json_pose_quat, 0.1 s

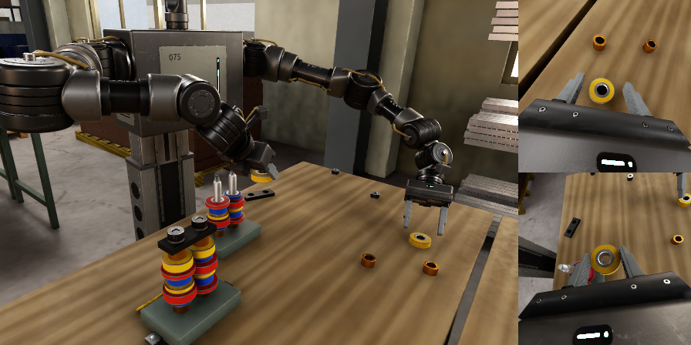R 447 -34 206, -20 71 -67, 96 27 1, 51. L 713 290 51, 30 -68 -67, -92 -40 0, 70. Base. Camera 1010 -574 518, -67 64 -37, 68 73 2
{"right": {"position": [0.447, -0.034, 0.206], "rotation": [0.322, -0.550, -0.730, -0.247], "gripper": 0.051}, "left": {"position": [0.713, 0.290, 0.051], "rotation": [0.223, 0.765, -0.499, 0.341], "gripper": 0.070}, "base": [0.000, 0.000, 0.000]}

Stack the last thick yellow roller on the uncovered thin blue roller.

{"right": {"position": [0.405, -0.074, 0.225], "rotation": [0.343, -0.489, -0.772, -0.215], "gripper": 0.041}}
